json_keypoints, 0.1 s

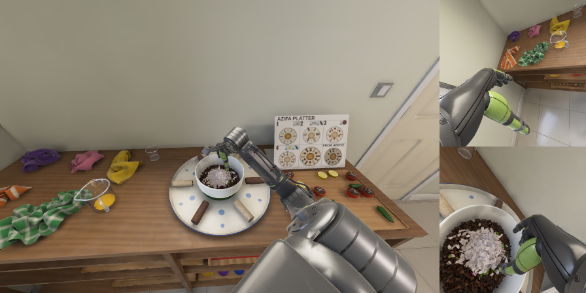R 462 -389 145, -2 -8 -100, 95 -31 1, 50, tips 15 2 124, 15 91 125, 7 43 74, -10 40 66, -21 39 60. L 292 440 468, 0 0 -100, -100 0 0, 96, tips 15 12 123, 21 -106 124, 4 -106 125, -13 -107 122, -28 -104 102. Base. Head -40 37. Camera 88 -55 614, 61 -51 -60, -64 -77 0
{"right": {"points": [464.0, -378.8, 264.4, 428.5, -378.0, 144.4, 495.5, -399.8, 145.2], "thumb": [15.3, 1.8, 124.5], "index": [15.3, 91.1, 125.2], "middle": [6.6, 43.2, 74.1], "ring": [-9.7, 39.9, 65.8], "little": [-21.1, 39.4, 59.6]}, "left": {"points": [292.0, 440.3, 587.9, 233.9, 440.0, 468.0, 349.9, 440.0, 467.9], "thumb": [15.0, 12.0, 123.1], "index": [21.1, -105.7, 124.2], "middle": [4.0, -106.2, 125.3], "ring": [-12.6, -106.9, 121.5], "little": [-28.1, -104.4, 102.2]}, "base": [0.0, 0.0, 0.000], "head": [-0.697, 0.649]}

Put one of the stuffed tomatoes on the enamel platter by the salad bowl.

{"right": {"points": [428.4, -417.3, 265.4, 392.0, -422.8, 145.9, 460.5, -438.7, 146.4], "thumb": [15.3, 1.3, 124.4], "index": [15.3, 91.3, 125.2], "middle": [5.8, 43.3, 73.4], "ring": [-9.8, 39.8, 65.7], "little": [-20.9, 39.4, 59.8]}, "left": {"points": [291.7, 439.9, 588.1, 233.5, 439.6, 468.2, 349.5, 439.6, 468.0]}, "base": [-0.1, 0.0, 0.000]}
